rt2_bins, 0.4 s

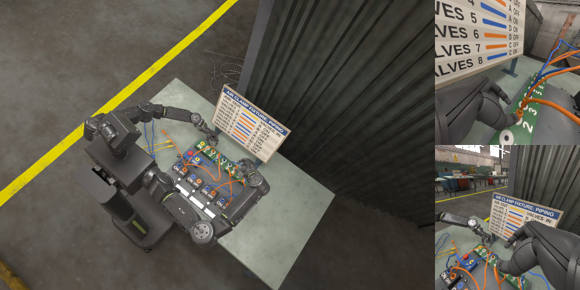R 372 -422 435, -15 55 -82, 97 26 0, 14, tips 12 21 104, 13 58 105, 5 36 62, -8 34 56, -18 32 50. L 522 -188 91, -52 -59 -62, -77 63 4, 11, tips 12 -22 104, 13 -55 105, 6 -37 55, -8 -36 48, -18 -35 44. Base. Camera -120 -539 1652, 38 19 -90, 62 -78 10

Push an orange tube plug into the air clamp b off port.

0 128 128 128 128 128 128 210 128 128 128 128 128 128 128 128 128 128 128 128 128 128 128 124 199 162 90 158 136 209 128 128 128 128 128 128 128 128 132 128 129 131 128 128 130 128 128 128
